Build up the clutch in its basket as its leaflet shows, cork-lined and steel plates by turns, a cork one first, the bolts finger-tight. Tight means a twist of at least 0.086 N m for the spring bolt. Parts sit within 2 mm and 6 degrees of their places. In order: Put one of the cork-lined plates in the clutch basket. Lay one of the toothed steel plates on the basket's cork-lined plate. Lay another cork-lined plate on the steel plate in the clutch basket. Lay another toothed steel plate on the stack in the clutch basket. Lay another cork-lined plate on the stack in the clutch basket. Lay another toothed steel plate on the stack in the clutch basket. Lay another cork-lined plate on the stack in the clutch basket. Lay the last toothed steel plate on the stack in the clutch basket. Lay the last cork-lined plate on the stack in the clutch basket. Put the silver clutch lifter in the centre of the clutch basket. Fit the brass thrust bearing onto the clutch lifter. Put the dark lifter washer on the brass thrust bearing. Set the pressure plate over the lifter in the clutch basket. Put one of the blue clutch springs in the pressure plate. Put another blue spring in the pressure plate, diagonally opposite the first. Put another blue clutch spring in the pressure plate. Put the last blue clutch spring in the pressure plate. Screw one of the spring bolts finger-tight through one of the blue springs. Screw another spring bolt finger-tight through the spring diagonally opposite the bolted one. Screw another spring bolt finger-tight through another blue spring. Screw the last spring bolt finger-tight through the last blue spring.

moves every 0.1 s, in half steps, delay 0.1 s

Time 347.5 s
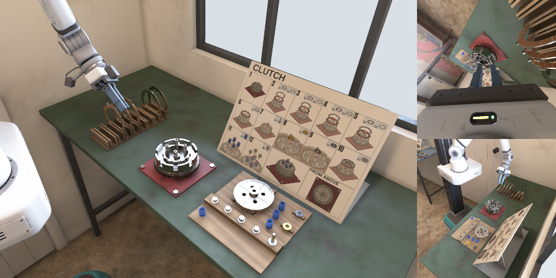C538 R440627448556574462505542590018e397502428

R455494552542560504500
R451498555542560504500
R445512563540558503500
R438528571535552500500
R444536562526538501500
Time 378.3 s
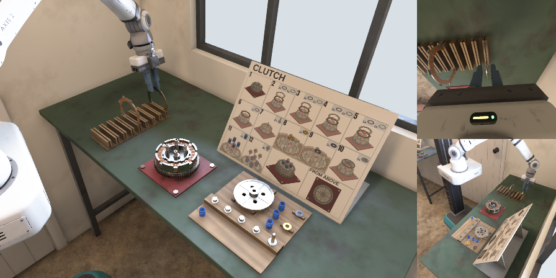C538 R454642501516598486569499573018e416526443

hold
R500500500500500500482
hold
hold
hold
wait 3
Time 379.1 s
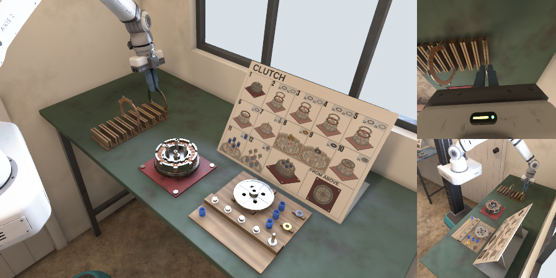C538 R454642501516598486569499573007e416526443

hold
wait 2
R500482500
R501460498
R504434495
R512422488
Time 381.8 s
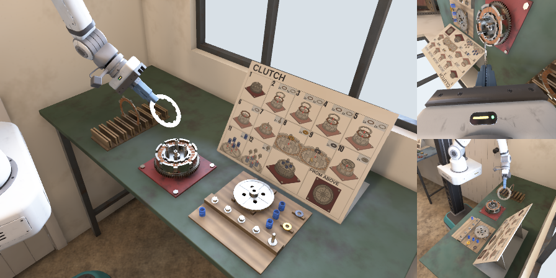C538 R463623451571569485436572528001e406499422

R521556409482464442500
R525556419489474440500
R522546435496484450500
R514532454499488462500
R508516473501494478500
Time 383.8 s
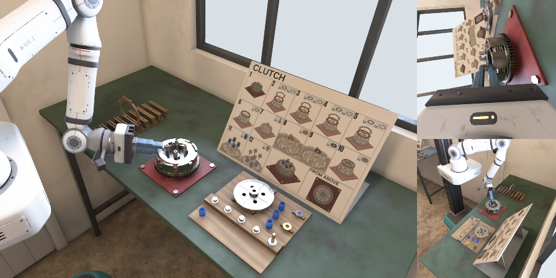C538 R469648426599517503483599500010e423549450

hold
R496500500
R489498500
R476496500
R465492500
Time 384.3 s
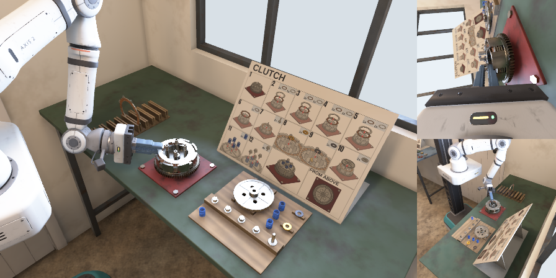C538 R468648426599517503483599500007e422549451

R468490499
R476492500
R487496499
hold
hold
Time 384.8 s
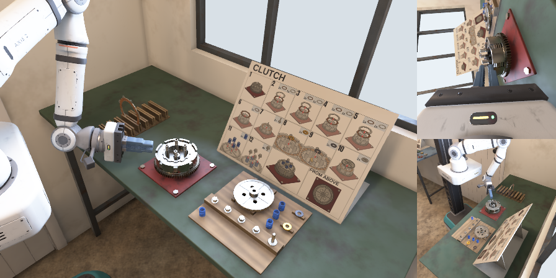C538 R462646426598517503483598500008e414548454

R500488500500502511500
R498476499502506521510
R494456504509516535500
R490444509515524546500
R483442523526536545500
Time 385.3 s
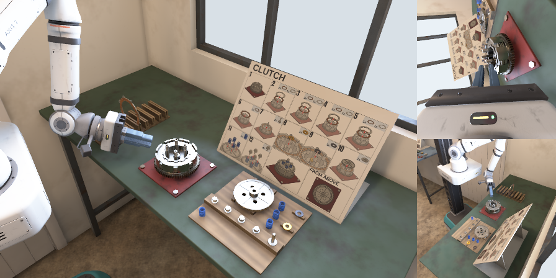C538 R461640427594534497466594505015e413534448

R477452536536548536500
R472468553543556521500
R469480559545560511500
R469488559544562504500
R470490557543564502500
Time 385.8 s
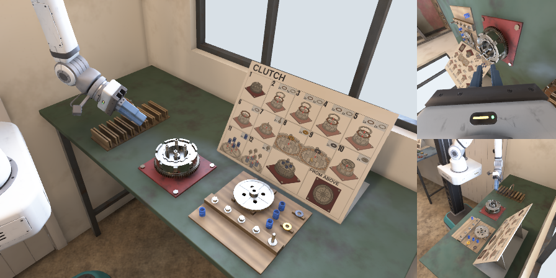C538 R455631438577559476459575553018e403506431

R470490557540564503500
R469490559542562504500
R469490560543562502500
R469492560543562502500
R469492560542562504500
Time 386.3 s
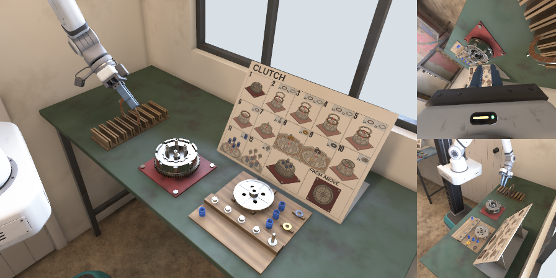C538 R447628453558572463499546589018e400505430

R470490561542562504500
R469492565543562502500
R464496570541560501500
R455512576539558502500
R448528582536554503500
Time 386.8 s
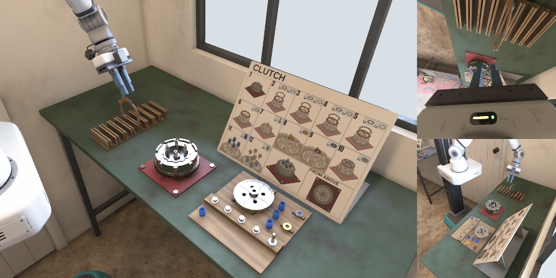C538 R439626470537587467548513587018e400505430

R451534570528540501500
R465530550517524501500
R480518526511510500500
R491508509
hold
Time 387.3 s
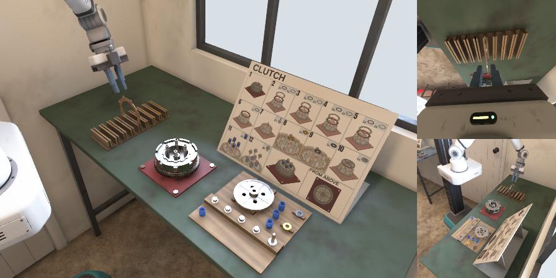C538 R429633483528592475569499573018e398510436

R500500500
hold
R503506499
R504514495
R508526493
R511538490
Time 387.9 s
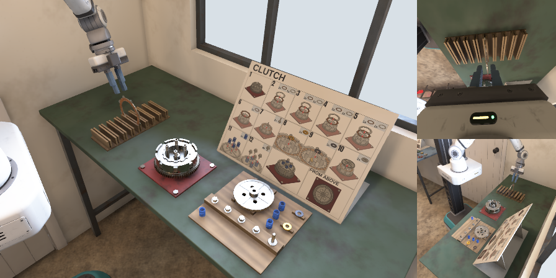C538 R429634483528593475568499573018e399511437

R511538490
R510530493
R504516495
R501506498
hold
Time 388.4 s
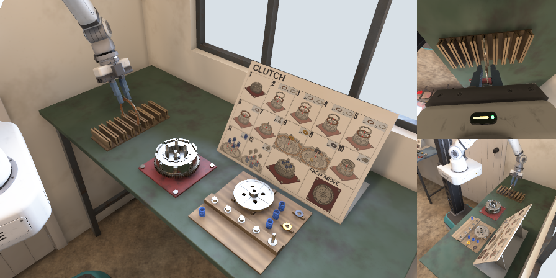C538 R432642481528593475568499573018e401515439

R500498500499500502482
hold
R500500500500500500500
hold
hold
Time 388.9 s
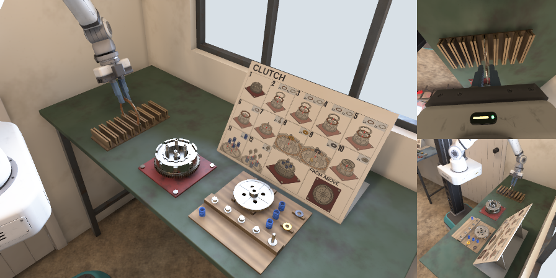C538 R432642481528593475568500573013e401515439

hold
hold
hold
R500480500
R501456498
R507430494
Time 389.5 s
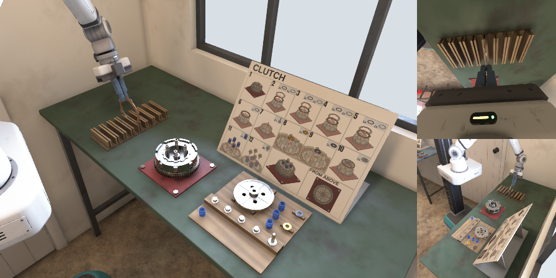C538 R432640481528593475568499573002e401514439

R516418483
R541426462497496501500
R564440436493490501500
R573458425484474502500
R566468426478458501500
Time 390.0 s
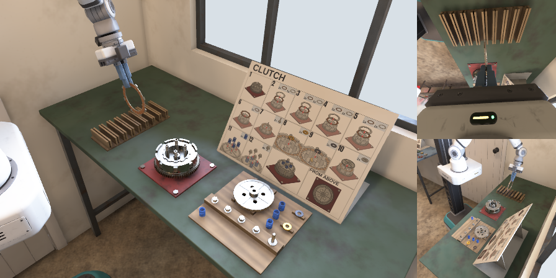C538 R442622472529592474565502576002e403502427

R546482442469442501500
R526494457463434503500
R512504468459430504500
R506506472461428504500
R506506472462428503500
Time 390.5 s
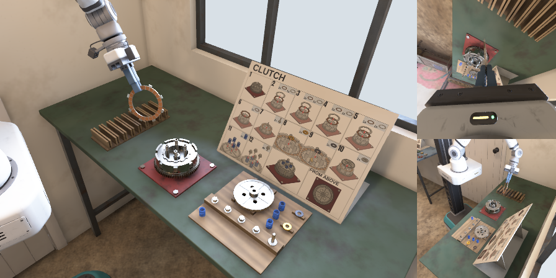C538 R450620459543584467517529594002e404499422

R507504470463430503500
R508506468462430503500
R508504468461430504500
R507504466461430504500
R509504465463430505500
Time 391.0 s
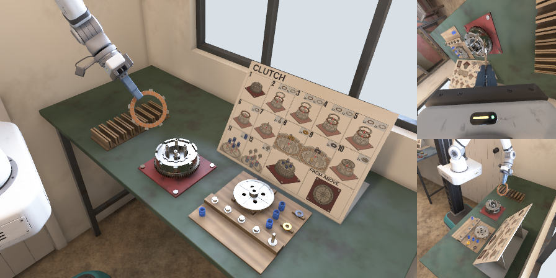C538 R452621451560575472461558572002e401498422

R514508460462428501500
R519514454460430491500
R531530440460438471500
R545544433466448454500
R552554438477460444500
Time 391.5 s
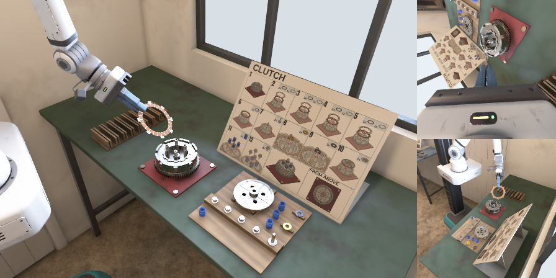C538 R457626439579560488442580516002e402499422

R551554444489472440500
R543548453497482448500
R533536465498488460500
R521522479501492474500
hold
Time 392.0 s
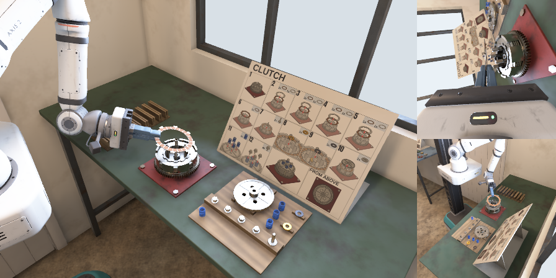C538 R468637427597524501476597500002e419532445

hold
hold
hold
R500506500499500497500
R500514500
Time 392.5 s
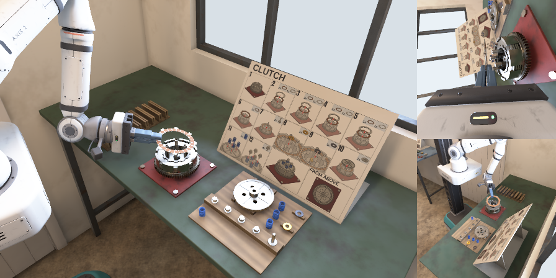C538 R469639426598519503481598500002e421537446

R500526500500500496500
R500532500
R500534500501500498500
R499528502
R500520500
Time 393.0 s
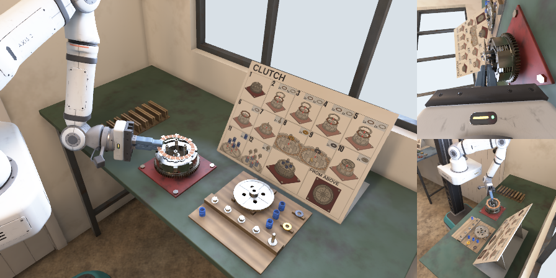C538 R469646426599516503484599500002e422546450

R500512500500500500510
R500506500500500500507
hold
hold
R498500499
R492498499
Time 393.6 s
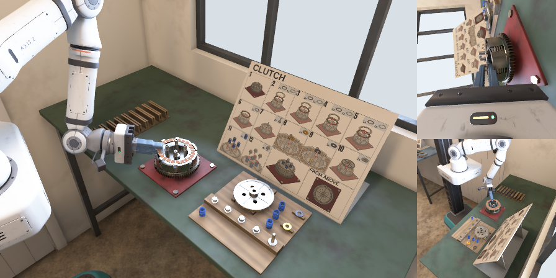C538 R469648426599516503484599500008e423550451

R485496500
R474492499
R470490500
R474490499
R480494500
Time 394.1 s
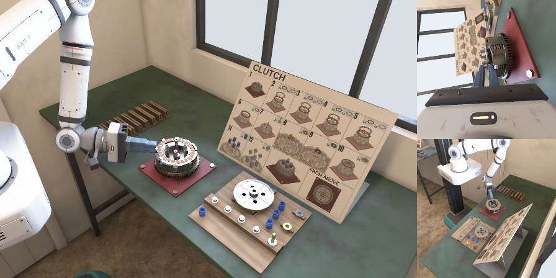C538 R464647426599517503483599500008e417549453

R489496500
hold
hold
hold
R501488498499500506500
R504474495499502517514
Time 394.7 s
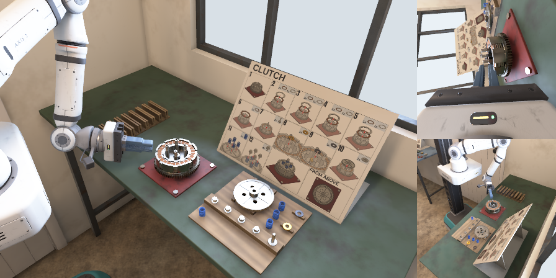C538 R462646426599517503483599500008e414548454

R515456485502504536500
R527446473504508550500
R548450456506512555500
R565466439510518555500
R578486428515520550500
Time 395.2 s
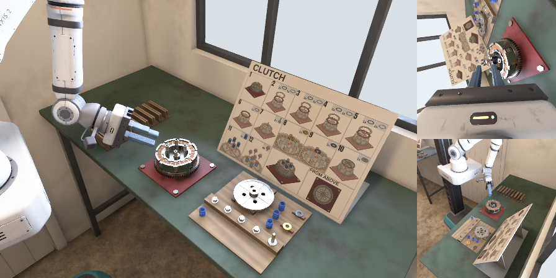C538 R467636421589546499454589504022e421516433

R584500424515522544500
R587510423513524539500
R586514425512524536500
R585514427513524534500
R585512427513524534500
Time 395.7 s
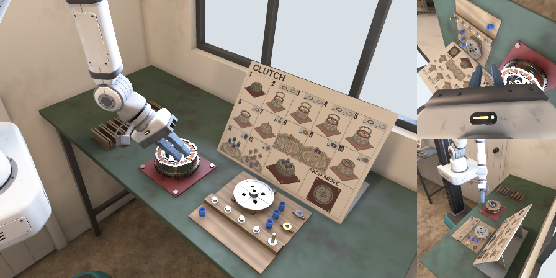C538 R487635404567574492429566523022e435499397

R572510438511522529500
R550508457508516521500
R533506471507510514500
R528504476505508513500
R529504474503508512500
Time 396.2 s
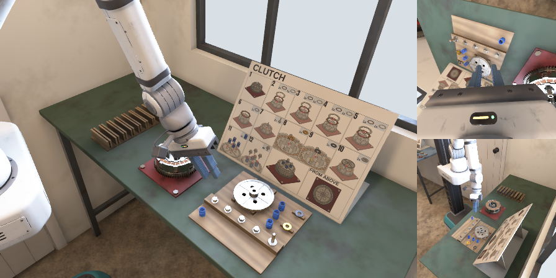C538 R505638388544589490420544542022e443500382

R530504476503508512500
R528504476504508511500
R529502474506508511500
R528504476506508511500
R528504476505508513500
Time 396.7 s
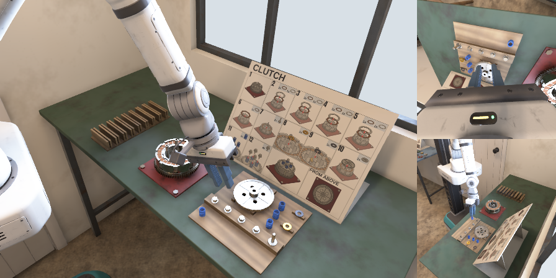C538 R512639382535593491420535548022e448503377

R528504477503508512500
R535504472505510513500
R555512456508514521500
R578520438513520530500
R588540430514520533500
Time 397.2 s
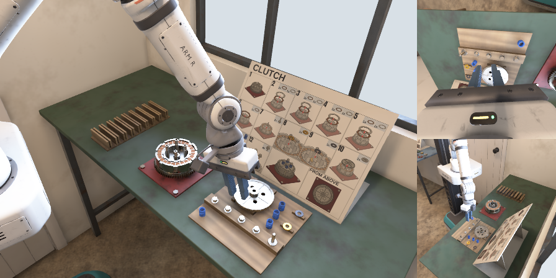C538 R522640373521598493421521558022e455508371

R582552434512518527500
R559548452506512516500
R537534471503506508500
R516516488
hold
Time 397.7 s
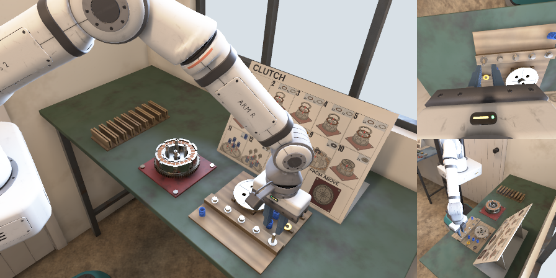C538 R539650360501600500427501568022e470529361

hold
hold
hold
R497508497
R496516494
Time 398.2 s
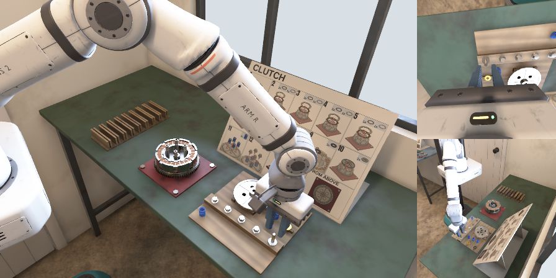C538 R540651359500600500427500569022e471530361

R496526494
R499528497
R500524500
R500516500
R500508500
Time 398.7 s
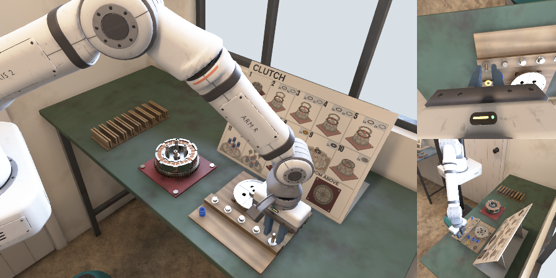C538 R540657358500600500427500569022e472534360

hold
hold
R500498500500500500478
hold
hold
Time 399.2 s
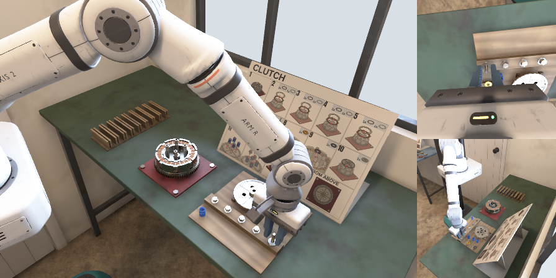C538 R540658358500600500427500569015e473534361

hold
hold
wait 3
R500486500
R497470501
R488454512
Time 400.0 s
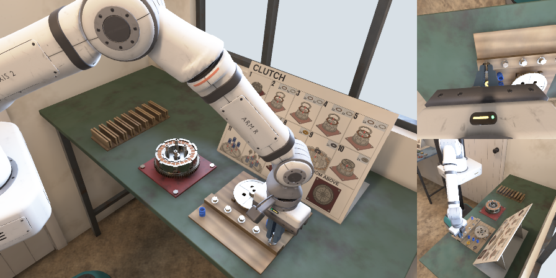C538 R540656358500600500427500569006e473534361

R472452529
R453456551
R436464570
R426468581
R423468584
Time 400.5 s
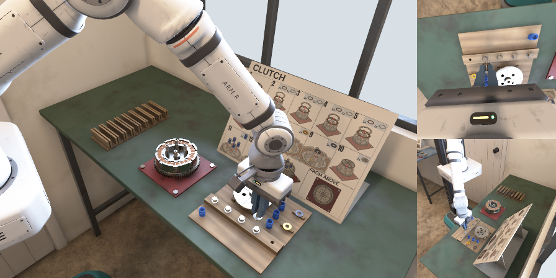C538 R529646370501600500427500569006e466521366

R422470586
R422470586
R422470586
R422468586
R422470586
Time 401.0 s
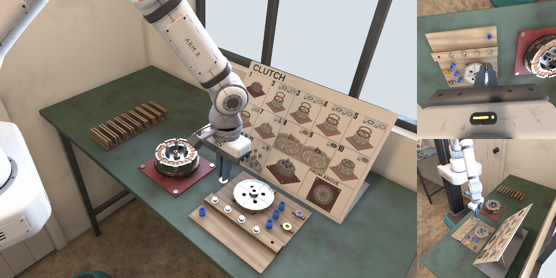C538 R512639389501600500427500569006e453508378

R422474586
R421482588
R421490588
R422504586
R427518579
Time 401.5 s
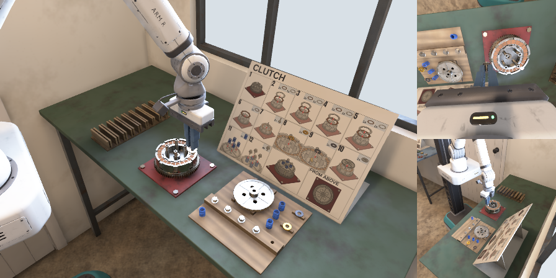C538 R490633414501600500427500569006e441500389

R444532562
R462540542
R482538520
R495526506500500500500
R500512500
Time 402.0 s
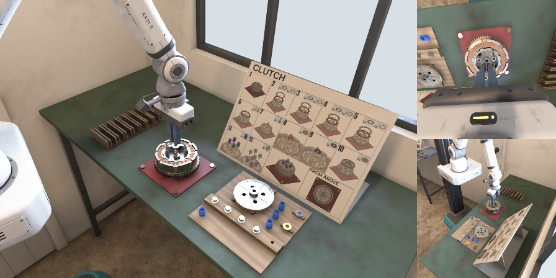C538 R479641426500600500427500569006e438502400

hold
hold
hold
R500506500
R501512503
R501520503
